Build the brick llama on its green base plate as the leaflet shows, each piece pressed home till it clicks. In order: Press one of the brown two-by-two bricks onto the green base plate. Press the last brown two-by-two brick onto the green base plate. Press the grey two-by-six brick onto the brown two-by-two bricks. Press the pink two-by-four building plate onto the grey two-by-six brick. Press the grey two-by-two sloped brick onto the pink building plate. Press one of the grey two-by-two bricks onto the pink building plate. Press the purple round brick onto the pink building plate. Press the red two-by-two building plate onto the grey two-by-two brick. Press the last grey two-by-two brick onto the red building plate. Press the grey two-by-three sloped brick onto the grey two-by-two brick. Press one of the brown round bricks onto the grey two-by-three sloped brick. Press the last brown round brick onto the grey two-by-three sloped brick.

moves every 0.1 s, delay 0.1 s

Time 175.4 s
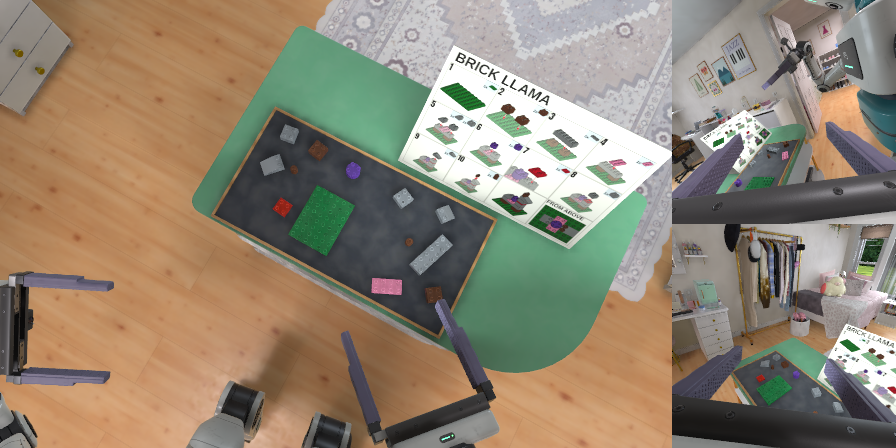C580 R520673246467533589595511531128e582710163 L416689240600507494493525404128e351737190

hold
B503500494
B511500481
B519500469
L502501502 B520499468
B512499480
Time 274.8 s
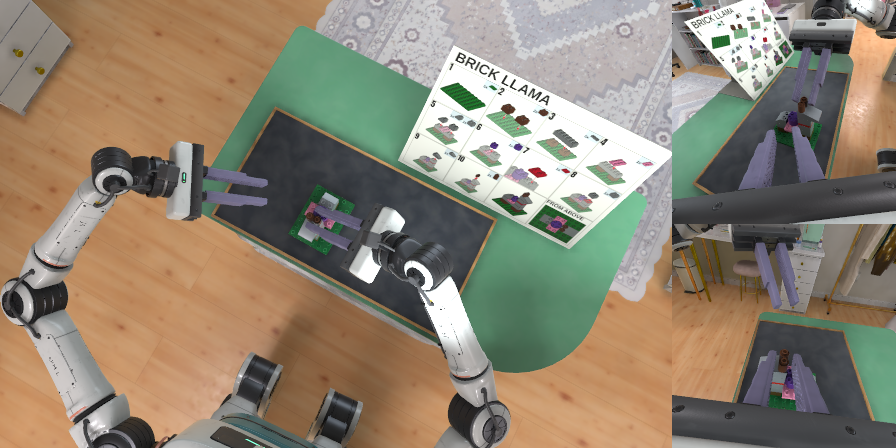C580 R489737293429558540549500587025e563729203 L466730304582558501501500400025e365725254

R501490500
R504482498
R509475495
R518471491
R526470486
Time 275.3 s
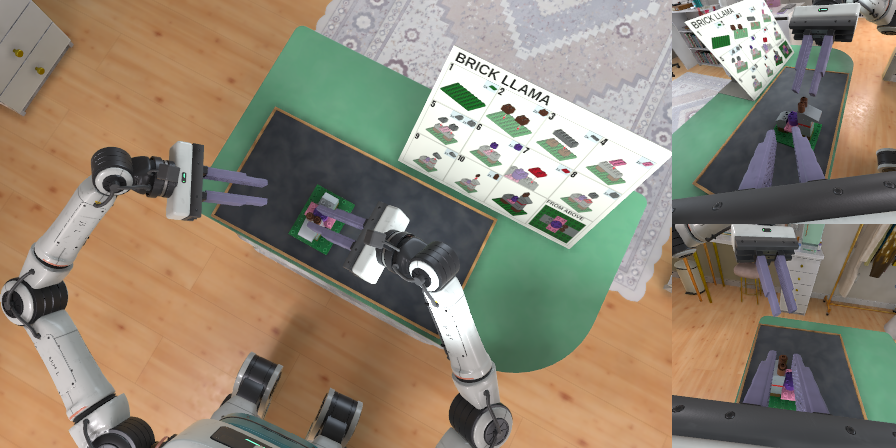C580 R491730292429558540549500587025e563725203 L466730304582558501501500400025e365725254

R533475482
R536483480
R533492482
R526498485
R517503490
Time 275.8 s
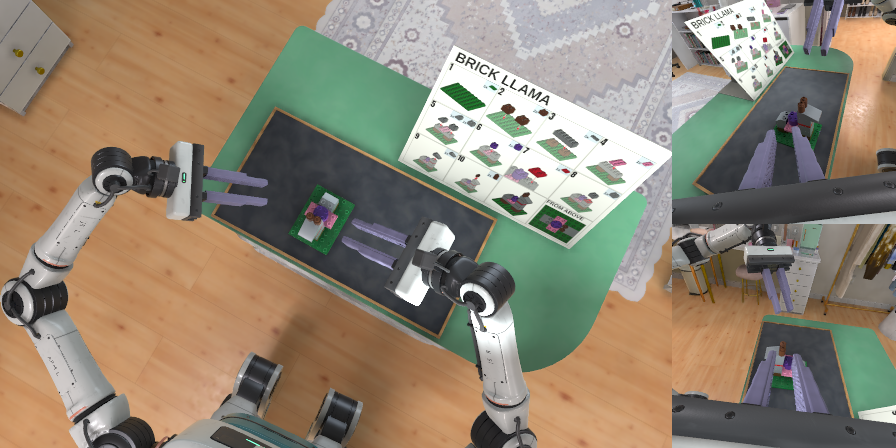C580 R508718283429558540549500587025e571721195 L466730304582558501501500400025e365725254

R509505495
hold
R501501500
hold
hold
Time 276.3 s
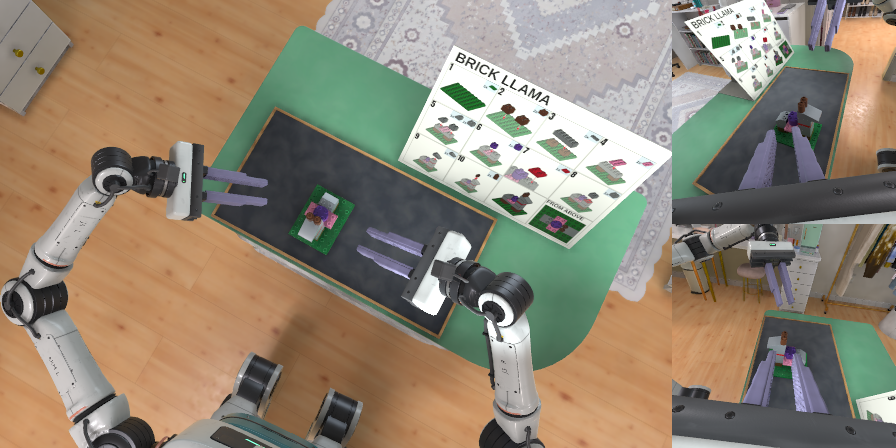C580 R513720280429558540549500587025e574723192 L466730304582558501501500400025e365725254

hold
hold
hold
hold
hold
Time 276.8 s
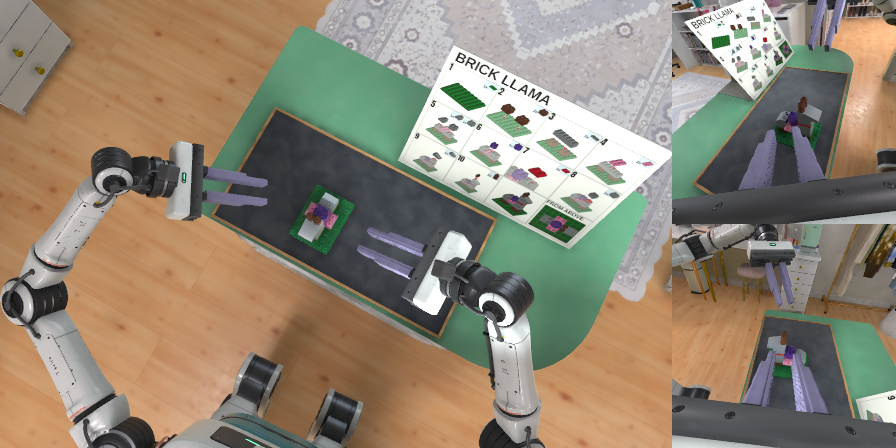C580 R513720280429558540549500587025e574723192 L466730304582558501501500400025e365725254

hold
hold
hold
hold
hold
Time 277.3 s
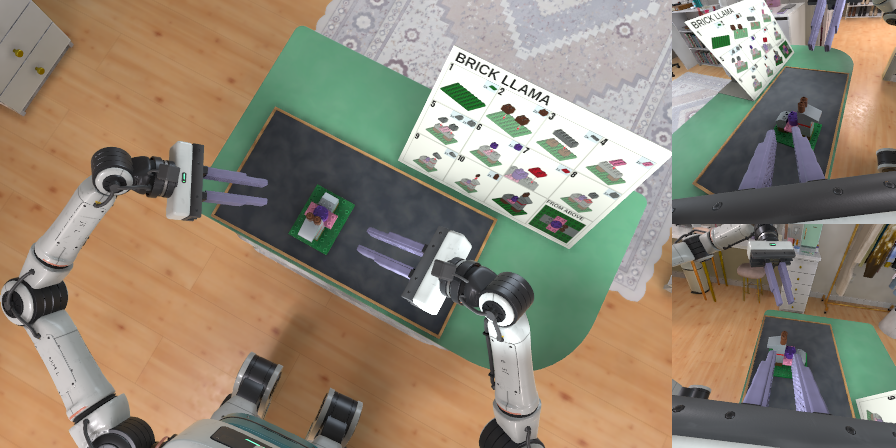C580 R513720280429558540549500587025e574723192 L466730304582558501501500400025e365725254

done
